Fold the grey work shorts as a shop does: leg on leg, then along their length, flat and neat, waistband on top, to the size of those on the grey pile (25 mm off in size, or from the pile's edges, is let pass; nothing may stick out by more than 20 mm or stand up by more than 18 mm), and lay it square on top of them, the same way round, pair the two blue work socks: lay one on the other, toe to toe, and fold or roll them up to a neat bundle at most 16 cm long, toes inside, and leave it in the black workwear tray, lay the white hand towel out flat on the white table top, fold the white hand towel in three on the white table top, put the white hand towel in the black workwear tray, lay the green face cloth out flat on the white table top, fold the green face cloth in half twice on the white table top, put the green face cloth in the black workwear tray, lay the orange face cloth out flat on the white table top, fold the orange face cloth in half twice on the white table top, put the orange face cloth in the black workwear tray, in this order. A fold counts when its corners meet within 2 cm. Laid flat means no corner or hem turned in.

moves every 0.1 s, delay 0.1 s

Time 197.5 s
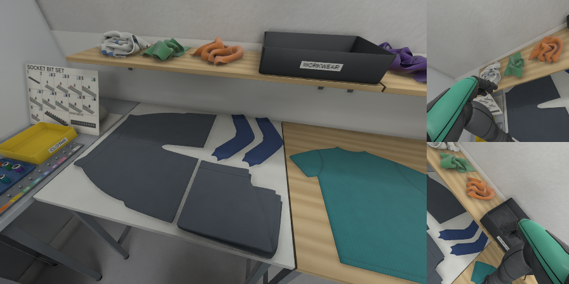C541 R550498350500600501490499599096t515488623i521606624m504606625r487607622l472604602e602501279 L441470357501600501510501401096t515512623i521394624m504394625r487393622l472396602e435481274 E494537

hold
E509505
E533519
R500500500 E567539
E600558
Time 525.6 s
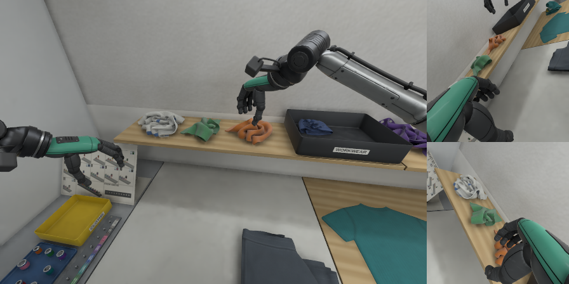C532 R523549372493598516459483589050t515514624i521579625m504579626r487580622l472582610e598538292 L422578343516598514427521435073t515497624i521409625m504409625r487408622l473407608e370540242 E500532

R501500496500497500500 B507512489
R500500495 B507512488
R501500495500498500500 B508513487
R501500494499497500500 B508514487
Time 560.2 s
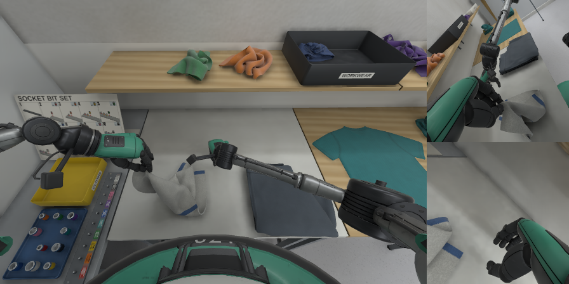C551 R498651352498600507484493598034t515522624i521571625m504572625r487572622l472574609e575588280 L448607313508600503405508468000t517449620i521438627m505454621r487451622l473449609e369537245 E500552

R494504498500501500500 L485522502500502501500
R495504498500501500500r500499500 L486522502500502500500
R495504498499502500500t500501500 L486522501500502500500
R494504498 L485522501500502500500
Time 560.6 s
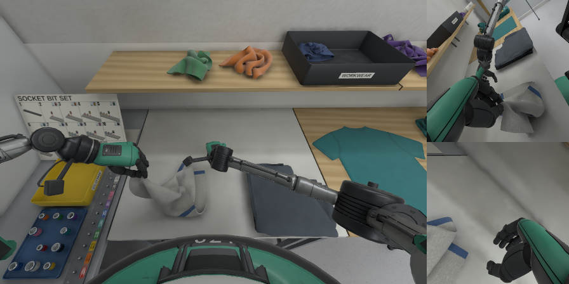C551 R496653350498600506486494599033t515522624i521571625m504571625r487571622l472573609e573589280 L441617314507600502405508471000t517449620i521438627m505454621r487451622l473449609e370539246 E500552

R493505497499501500500 L485522502500502501500
R492506497499501500500t500499500 L486523502500502501500
R491506498499502500500t500501500m500499500 L486523502500502500500
R491506498 L486523503500502500500
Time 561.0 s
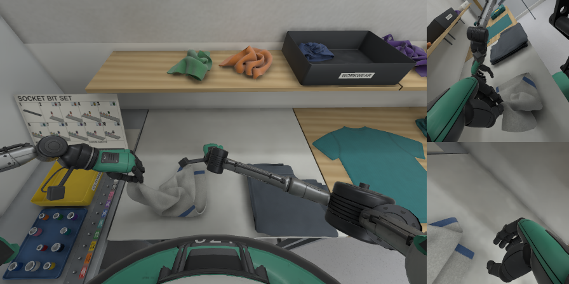C551 R493656349499600504489496599033t515523624i521571625m504571625r488571622l472573609e569590280 L435627315507600502404507474000t517449620i521438627m505454621r487451622l473449609e370542247 E500552

R491506497499501499500t500501500 L486524503500502501500
R491507497t500499500l500499500 L486523503500502501500
R491507497499501500500t499500500i500499500 L486523502500502501500
R491506497498501500500 L486523502500502501500
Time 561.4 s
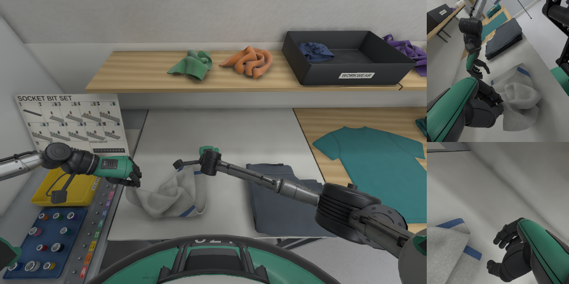C551 R489659348500600503490497599032t515524624i521571625m504570625r488571622l472573609e564591280 L429637316506600501403506477000t517449620i521438627m505454621r487451622l473449609e371547249 E500552

R491506498499501500500t500501500 L486523503500502500500e504511507
R491506498499501500500t501500500r500499500 L486523503500502500500
R491506497499501500500t500501500 L486523503501502501500
R492505498499501500500 L487522502
